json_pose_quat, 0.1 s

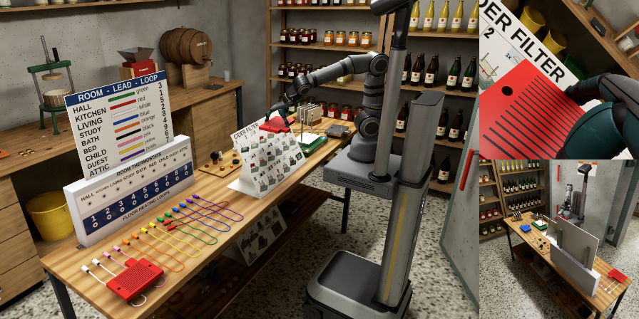R 387 233 265, 1 3 -100, 100 -2 1, 81, tips 12 -18 100, 18 93 103, 3 91 104. Base. Camera -402 1508 823, 56 -71 -44, -80 -60 -4
{"arm": {"position": [0.387, 0.233, 0.265], "rotation": [0.008, -0.715, -0.699, -0.017], "gripper": 0.081, "thumb": [0.012, -0.018, 0.100], "index": [0.018, 0.093, 0.103], "middle": [0.003, 0.091, 0.104]}, "base": [0.000, 0.000, 0.000]}

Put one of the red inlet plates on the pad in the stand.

{"arm": {"thumb": [0.012, 0.000, 0.105], "index": [0.018, 0.081, 0.106], "middle": [0.003, 0.077, 0.105]}, "base": [0.000, -0.060, 0.000]}
